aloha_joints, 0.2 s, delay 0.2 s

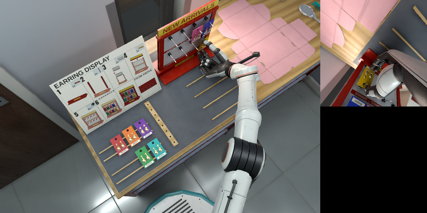R joints 52 66 54 52 54 67, 754 -576 115, 100 5 1, 1 0 -100, 71, tips 21 20 176, 34 112 178, 9 113 178, -14 57 91, -31 56 83. Torso joints 573. Base. Camera 309 -17 1096, 30 -20 -93, -56 -83 0
[0.916, 1.148, 0.945, 0.912, 0.939, 1.166, 0.52, 0.021, 0.020, 0.176, 0.034, 0.112, 0.178, 0.009, 0.113, 0.178, -0.014, 0.057, 0.091, -0.031, 0.056, 0.083, 0.573, 0.000, 0.000, 0.000]

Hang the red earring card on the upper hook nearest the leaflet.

[0.926, 1.127, 0.983, 0.925, 0.941, 1.138, 0.52, 0.022, 0.020, 0.176, 0.034, 0.113, 0.178, 0.009, 0.112, 0.178, -0.014, 0.057, 0.093, -0.030, 0.056, 0.085, 0.573, 0.000, 0.000, 0.000]
